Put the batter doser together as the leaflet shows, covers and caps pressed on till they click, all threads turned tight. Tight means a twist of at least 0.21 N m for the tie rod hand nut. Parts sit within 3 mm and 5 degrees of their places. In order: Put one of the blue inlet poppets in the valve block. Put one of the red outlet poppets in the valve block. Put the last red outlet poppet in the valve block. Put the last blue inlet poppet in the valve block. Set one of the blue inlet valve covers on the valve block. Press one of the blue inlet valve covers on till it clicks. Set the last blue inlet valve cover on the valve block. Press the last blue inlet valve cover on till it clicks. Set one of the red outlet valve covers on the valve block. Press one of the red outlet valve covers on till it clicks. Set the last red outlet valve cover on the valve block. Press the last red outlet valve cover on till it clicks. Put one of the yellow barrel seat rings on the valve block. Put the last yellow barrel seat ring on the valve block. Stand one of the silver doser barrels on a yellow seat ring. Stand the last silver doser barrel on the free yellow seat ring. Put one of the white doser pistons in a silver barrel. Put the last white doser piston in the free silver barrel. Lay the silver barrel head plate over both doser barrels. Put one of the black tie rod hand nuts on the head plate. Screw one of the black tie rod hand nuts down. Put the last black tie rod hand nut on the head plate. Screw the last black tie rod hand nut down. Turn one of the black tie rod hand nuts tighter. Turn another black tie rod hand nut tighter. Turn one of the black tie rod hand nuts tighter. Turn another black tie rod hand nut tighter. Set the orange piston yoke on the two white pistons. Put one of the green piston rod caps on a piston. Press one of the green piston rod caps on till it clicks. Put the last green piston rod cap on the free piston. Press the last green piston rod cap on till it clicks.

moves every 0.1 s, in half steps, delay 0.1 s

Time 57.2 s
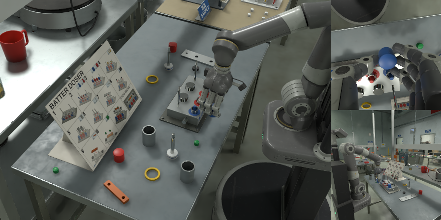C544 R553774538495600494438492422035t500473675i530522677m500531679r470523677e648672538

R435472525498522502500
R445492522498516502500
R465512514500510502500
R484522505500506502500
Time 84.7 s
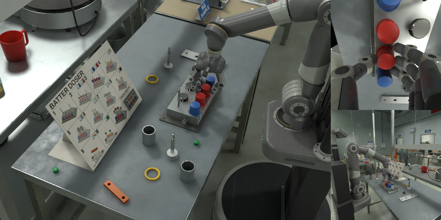C544 R551781570494600502409493541035t500470676i530524678m500529679r470523678e641672540

hold
Rt500502499m500497499
Rt500500499m500499500
Rt500498500i500502500m500501500r500502500
Rt500497500i500503500m500503500r500503500
Rt500496500i500505500m500504500r500505500
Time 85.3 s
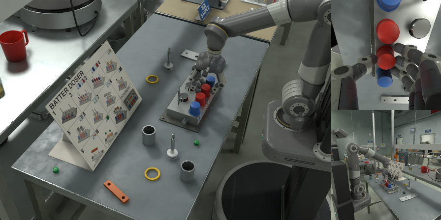C544 R551781570494600502409493541039t500469676i530525678m500530679r470524678e641672540

Rt500492500i500509500m500508499r500511500
Rt500494500i500509500m500505499
Rt500496500m500503499
hold
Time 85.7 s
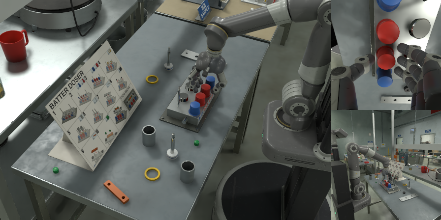C544 R551781570494600502409493541051t500462676i530535678m500536678r470534678e641672540

Rm500499500
R500490500
R500472500
R496464502
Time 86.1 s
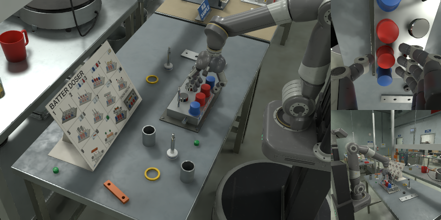C544 R551778570494600502409493541050t500462676i530535678m500535678r470535678e642672540

R486466507
R471478515
R455492522
R459504520
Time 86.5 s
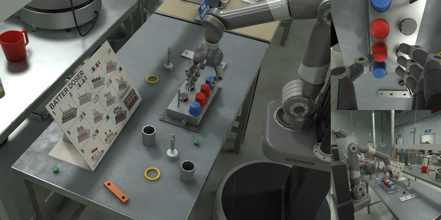C544 R545773573494600502409493541050t500462676i530535678m500535678r470535678e637672541

R480510509
R498514502
R502522500
R500532500
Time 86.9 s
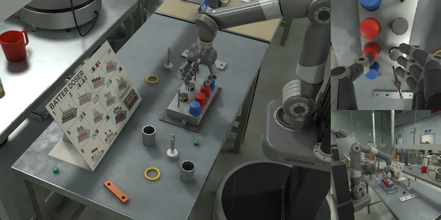C544 R543775574494600502409494541049t500463675i530535678m500535678r470535678e633671542

R498538500
R498540500
hold
Rt500498503
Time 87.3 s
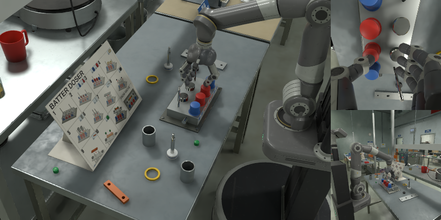C544 R543775574497600501409497542048t500464673i530535678m500535678r470535678e631672542

Rt500497504
hold
R498530500
R498518500t500496504
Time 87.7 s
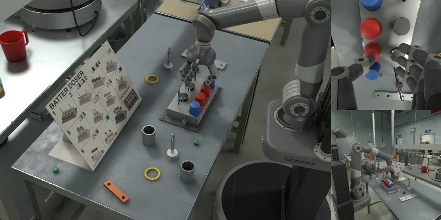C544 R543775574498600501409498542048t500464674i530535678m500535678r470535678e631672542

R500506500t500496504
R500496500t500496504
R502488500
R502484498
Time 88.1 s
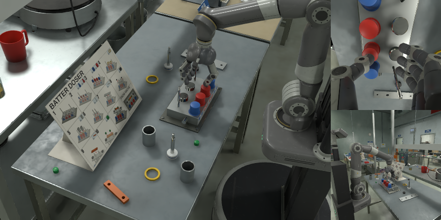C544 R542774574495600502409495541052t500460678i530535678m500535678r470535678e633672542

R500484498t500501498
Rt500502497
Rt500503497
hold
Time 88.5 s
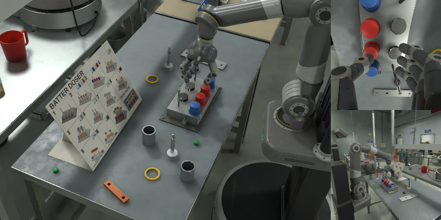C544 R542772574494600502409493541050t500462676i530535678m500535678r470535678e635672541

hold
Rt500497501i500505501m500503501r500505501
Rt500484505i500523503m500516504r500523503
Rt500464505i500555499m500535504r500558498
Rt500452500i500570489m500547500r500575485
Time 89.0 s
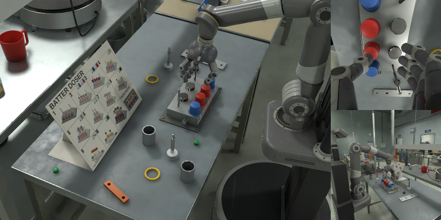C544 R542772574494600502409493541077t500450680i530557681m500550682r470557682e635672541

Rt500460497i500559482m500540496r500566477
Rt500476496i500540479m500525496r500530486
Rt500486496i500520485m500511497r500516489
Rt500491497i500512490r500508493
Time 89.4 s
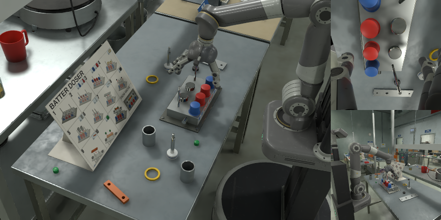C544 R542772574494600502409493541153t500412678i530621661m500590679r470617663e635672541

Rt500495498i500504496
R500492500t500506499m500492500
R500476498t500512500m500488500
R493458486500502500500m500489500
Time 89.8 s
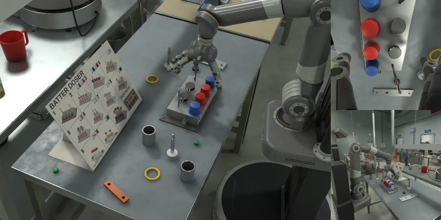C544 R542769574494600502409493541146t500414677i530620661m500583679r470625657e636672541

R485444467t500509499m500490499
R476444445t500508499m500489499
R465456423498500498500t500507500m500489500
R458474412t500507500m500488500
